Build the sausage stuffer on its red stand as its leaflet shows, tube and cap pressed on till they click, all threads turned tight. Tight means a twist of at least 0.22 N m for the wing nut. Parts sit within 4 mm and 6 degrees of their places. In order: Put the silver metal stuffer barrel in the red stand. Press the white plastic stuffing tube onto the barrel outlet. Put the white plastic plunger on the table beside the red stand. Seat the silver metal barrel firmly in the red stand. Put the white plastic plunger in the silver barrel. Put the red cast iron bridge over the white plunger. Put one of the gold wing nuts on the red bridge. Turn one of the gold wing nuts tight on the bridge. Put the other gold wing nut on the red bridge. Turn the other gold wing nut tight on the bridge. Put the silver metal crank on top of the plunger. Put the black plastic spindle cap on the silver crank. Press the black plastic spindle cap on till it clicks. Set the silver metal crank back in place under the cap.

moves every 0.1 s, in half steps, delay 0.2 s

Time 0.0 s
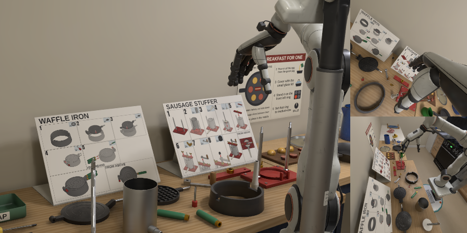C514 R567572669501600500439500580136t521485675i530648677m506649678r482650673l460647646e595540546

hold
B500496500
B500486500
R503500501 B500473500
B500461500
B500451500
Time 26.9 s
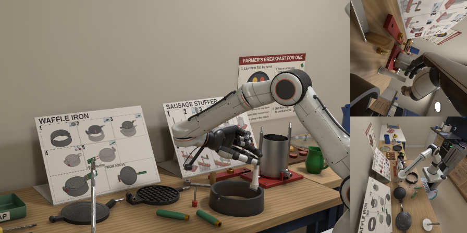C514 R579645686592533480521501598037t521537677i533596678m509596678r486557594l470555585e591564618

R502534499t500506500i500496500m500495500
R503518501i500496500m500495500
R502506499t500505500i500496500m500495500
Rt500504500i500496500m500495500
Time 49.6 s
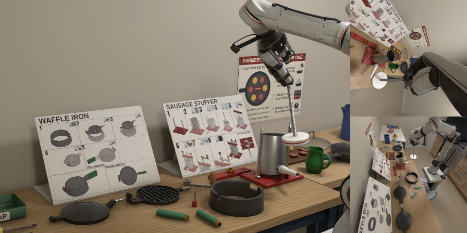C514 R598566671565576501495503600001t519557675i533577677m508581679r485561579l469559572e646541582

R527492596514482461500t503513496m499487494
R513496599512484462500
R499502600511486464500
R475518593509488465500
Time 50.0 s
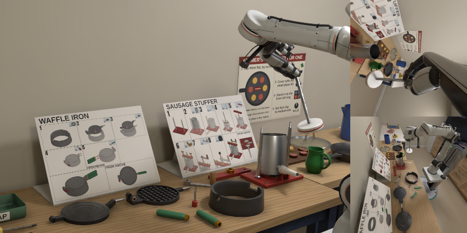C514 R608563693583554516481499598001t518557675i533576676m509581680r485561579l469559572e643540584

R457532578508488468500t504514495i499496499m500487492
R458542551507490477500
R473540524505494485500
R488530508t504514495m499488493
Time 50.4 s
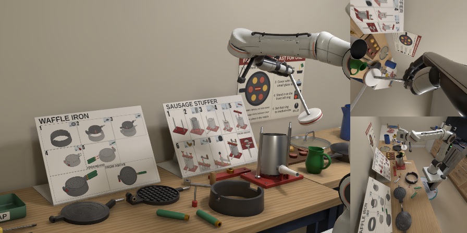C514 R604566713591532524474500597001t519556676i533576676m508581680r485561579l469559572e632541594

R496516501
R502506499501498497500m499486492
hold
hold
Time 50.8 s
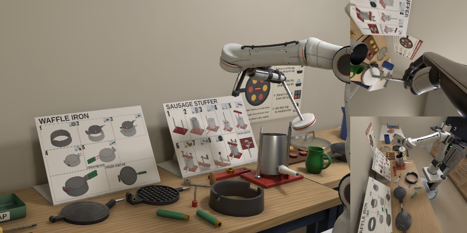C514 R600573716593526527472500596001t520556676i534576676m509581680r485561579l469559572e628542598

hold
hold
R499496498503500497500
hold
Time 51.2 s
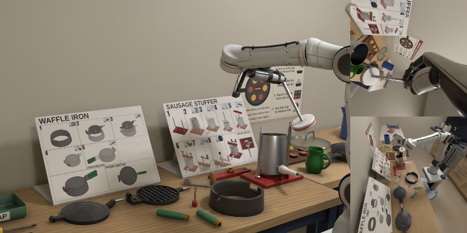C514 R600573716593526527472500596001t520556676i534576676m509581680r485561579l469559572e629542597

Rt505515495i499498500m499485491
hold
hold
R506494498500500500500
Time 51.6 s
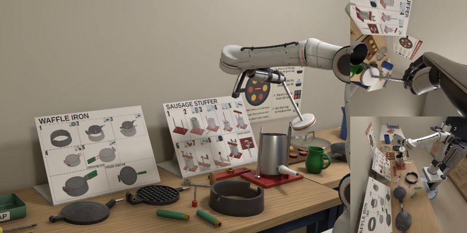C514 R600573716593525527472500596001t520556676i534576677m508581680r485561579l469559572e628542598

R514492497499500503500
R525486498498498507500
R534482499498498511500
R544478497497500516500
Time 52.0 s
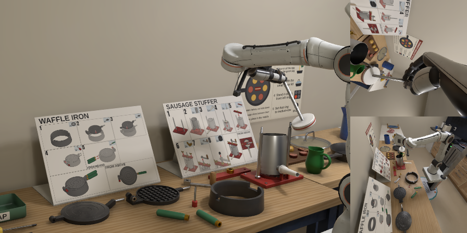C514 R602572716592528527472500596001t521556676i534576677m508581680r485561579l469559572e629542597

R550478497496500518500
R552476497496500518500
R553476494496500518500
R554482490496500520500
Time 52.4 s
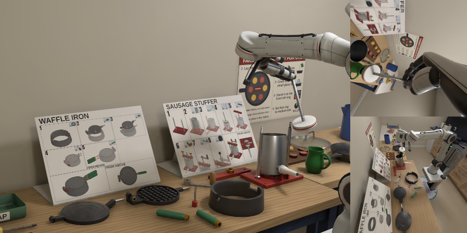C514 R611569716588541526472500596001t522555676i534576677m508580679r485561579l469559572e636541592

R554486485495502523500
R555488481496502525500
R552490478496502525500
R548494473496502525500
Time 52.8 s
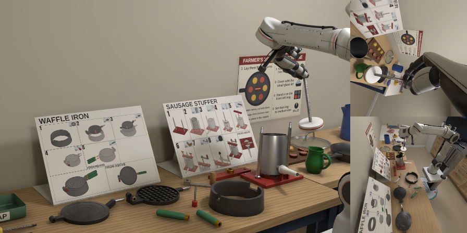C514 R622567714580556523473500596001t522555676i534577677m508580679r485561579l469559572e642540585

R540496469495504523500
R522500460497504516500t501514495m500485491
R500504451498504511500
R477510440499506504500
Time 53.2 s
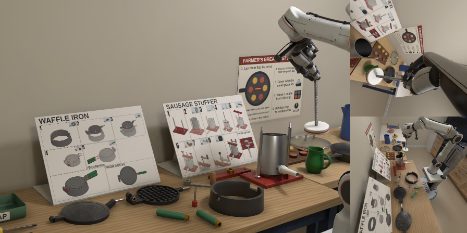C514 R631567707569570519475498597001t523556676i534577677m508580679r485561579l469559572e647541576

R462514433500506500500m499487492
R453518432500506500500
R454518434498506501500
R452520434497506499500
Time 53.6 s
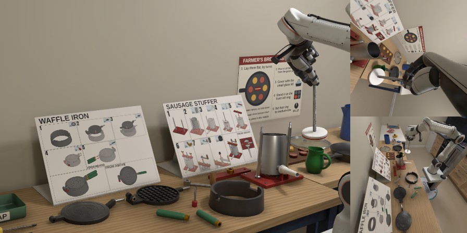C514 R625570694566573517478497597001t523556676i534577677m509580678r485561579l469559572e652543569

R448522436497508499500
R447528438497508499500
R446530443497508499500
R445532445496508499500t499513495m499486492
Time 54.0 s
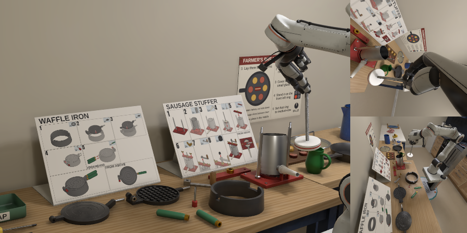C514 R614575680567573515482497598001t523556676i534577677m509580678r485561579l469559572e658543570

R444534450496508499500
R451542458497508499500
R463548466
R475554477497504499500
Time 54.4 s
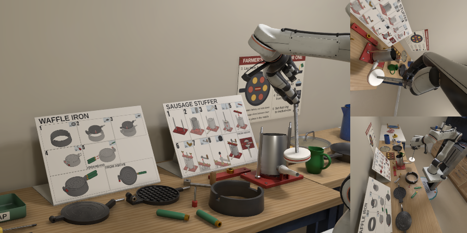C514 R603582668567573511486498599001t523555676i534577677m510580678r485561579l469559572e658542575

R487560488
R494566494
R497564497
R497558497
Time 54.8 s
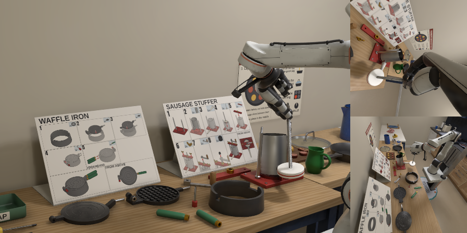C514 R598595663568573509489499599001t523555676i534577677m510580678r485561579l469559572e655542579

R499552498501500502500
R500534500
R500518500
hold
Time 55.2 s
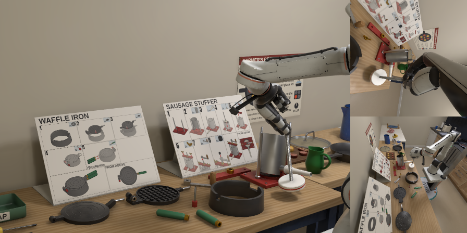C514 R597608663568573508489499599001t523555676i534577677m510579677r485561579l469559572e654541579

hold
R502496499
hold
hold
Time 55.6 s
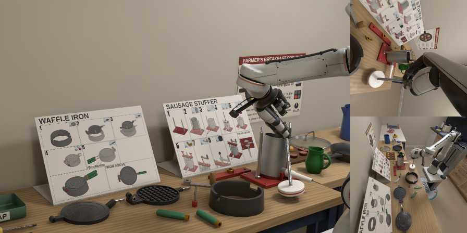C514 R597609663567574508489499599002t522555676i534577677m510580678r485561579l469559572e654541580

hold
hold
R501498502
R501500502
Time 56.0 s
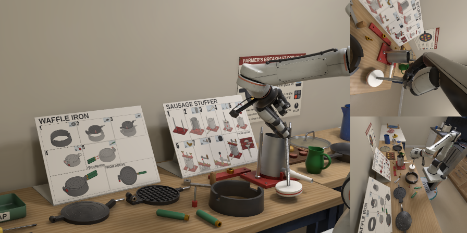C514 R597609663567574509489499599002t522555676i534577677m510580678r485561579l469559572e654541579

hold
R500498500500500500500
hold
hold
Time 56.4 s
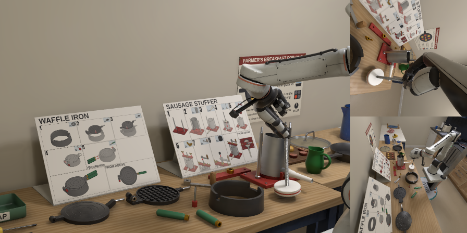C514 R597610663567574508489499599002t522555676i534577677m510580678r485561579l469559572e654541580

R504498501499500503500t499514496i499498499m498485492
R510500503498500505500
R517500505495500510500
R522502507495500515500
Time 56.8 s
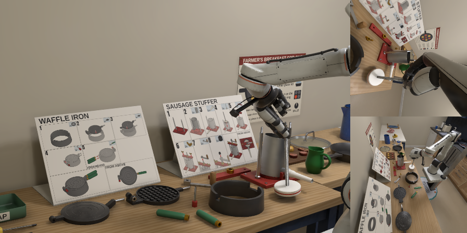C514 R597610663566575508489500599002t522555676i534577677m509579678r485561579l469559572e654541579

R522502509495500517500
R520502508495500517500
R517504505496500514500
R512508504497500510500
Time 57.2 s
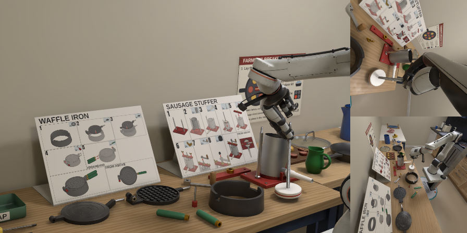C514 R601611665557582504489503599001t522555676i533577677m509579678r485561579l469559572e659543575

R507510502
R503510501
R500508500
R500506500t498514495
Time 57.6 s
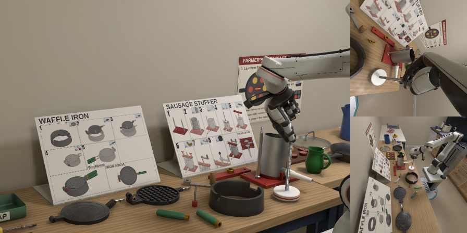C514 R603614665552585501489505599001t522555676i533577677m509579677r485561579l469559572e661544571

hold
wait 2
R503502503
R506502506
R510502509
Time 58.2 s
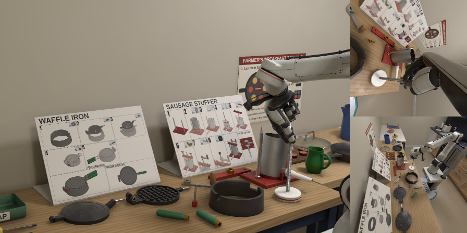C514 R603615665553585502489505599001t522555676i533577677m508579677r485561579l469559572e661544571

R510502511
R510502511
R507502508501500502500t498510497m500489495
Rt500503499i500499500m500496498l500500501
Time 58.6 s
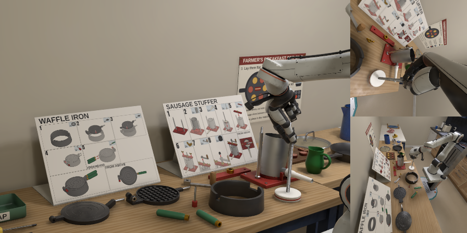C514 R604615667553585502489505599001t522555676i533577677m509579677r485561579l469559572e661544571

Rt500499500i500501500m500501500l500500501
R503502501t500499500i500502500l501500500
Rt500498500i500503500m500501500l501500500
Ri500503500m500502499
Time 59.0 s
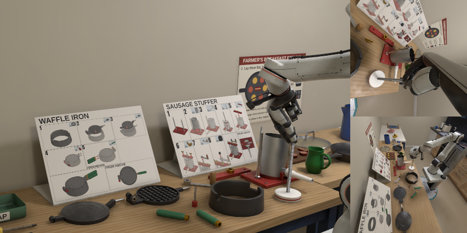C514 R605615668552586502489505599003t522554676i534577677m509581678r485561579l468559572e661544570

Rt500494499i500506500m500506499r500499502l500499502
Rt500487500i500512501m500512500l500500504
Ri500512501r501497508l501499505
Rr500498505l502497508
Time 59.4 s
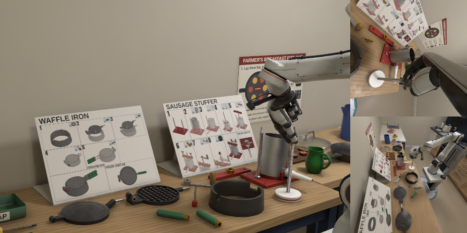C514 R605616668552585502489505599010t522551676i533582677m509584677r485560580l468559573e661544570

Ri500503500
Rr500498505l501498504
Rl500500503
hold
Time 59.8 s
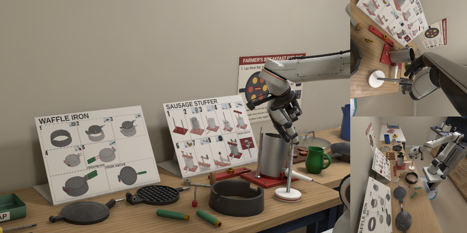C514 R605616668552585502489505599032t522539676i533593678m509594678r486558587l470556581e661544570

Rr500501502l501500502
Rr500501502
Rr500501502
R500498500t500497500i500504500m500504500
R496492499t500491500i500509500m500509500
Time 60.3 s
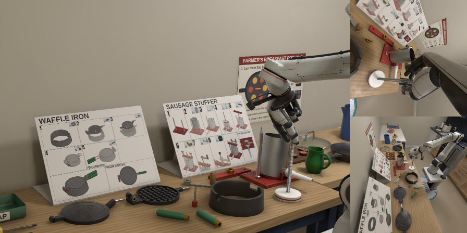C514 R605616668552585502489505599033t522539676i534594678m509594678r486557593l470556585e661544570

R489486500t500486500i500514500m500514500
R477476500t500484500i500516500m500516500
R468466500t500483500i500517500m500517500
R464460500t500483500i500517500m500517500
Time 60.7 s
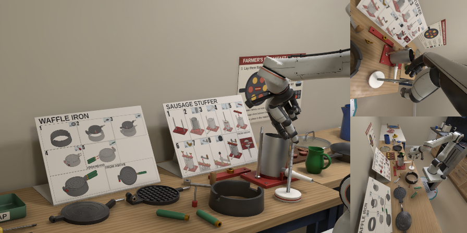C514 R604613668552585502489505599057t522528676i534606678m509606678r486557593l470556585e660544571

R463458504498496501500t500483500i500517500m500517500
R470460523494484506500t500483500i500516500m500516500
R479466543489472512500t500488500i500511500m500511500
R495478553489466517500
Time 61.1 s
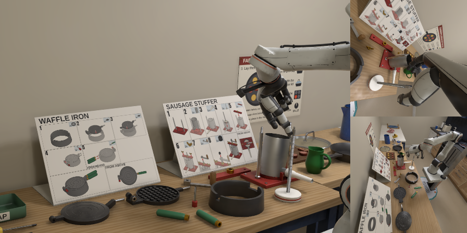C514 R595605669551586503486505599102t521505677i534629678m509629678r486557593l470556585e657542575

R506490553491466518500t500498500
R513498549493468517500
R516500545493468517500
R516502541495470517500
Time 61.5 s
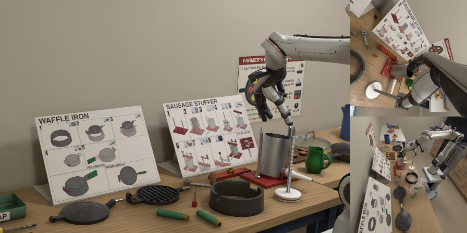C514 R594601680541591506462512592119t521496677i534637678m509637678r486557593l470556585e655542572

R516502539495472517500
R515502537495472515500
R515502537495472515500
R515504537495472515500
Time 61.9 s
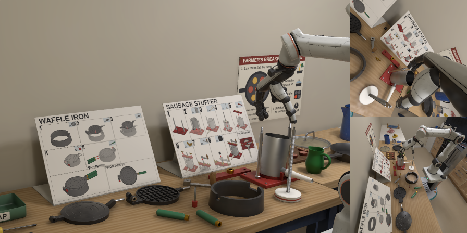C514 R596603689530595508441512580119t521496677i534637678m509637678r486557593l470556585e651542569

R517506536494474513500
R516506535492474513500
R515506537492472513500
R516508541493470515500
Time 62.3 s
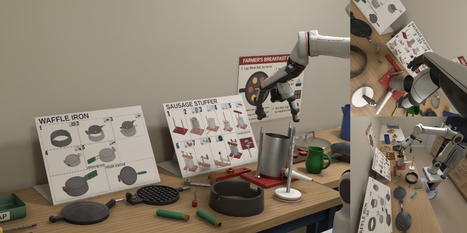C514 R599604697520598508424510565119t521496677i534637678m509637678r486557593l470556585e645541574

R517510543491470516500
R518514547491468516500
R518516547490466514500
R518520547490466514500
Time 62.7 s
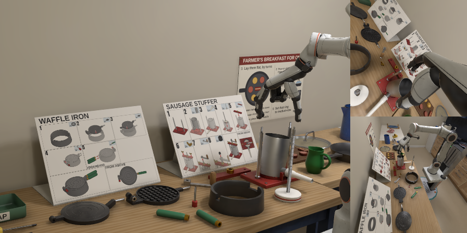C514 R602606706507600504410504544119t521496677i534637678m509637678r486557593l470556585e641540587

R518524547490468514500
R517534543489472512500
R513542538489474510500
R506546523492480507500
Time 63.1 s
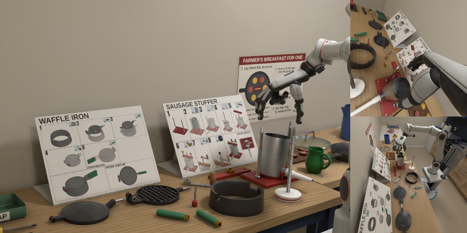C514 R605611716496600498402496520119t521496677i534637678m509637678r486557593l470556585e641543609

R501542508496488506500
R499528498
R501514496
R501504496
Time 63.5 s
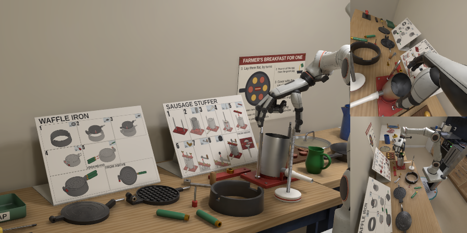C514 R606620720491599492401491507119t521496677i534637678m509637678r486557593l470556585e643549624

hold
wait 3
R499498496
hold
hold
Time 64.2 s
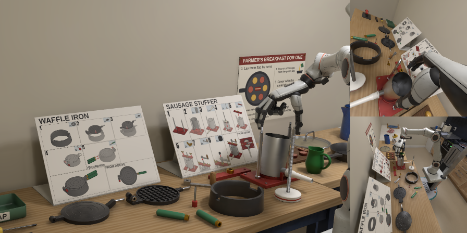C514 R606622720491599492401492508119t521496677i534637678m509637678r486557593l470556585e643549624

R501498497
hold
R501500497
R499508496
R499520496500498500500
R498536494
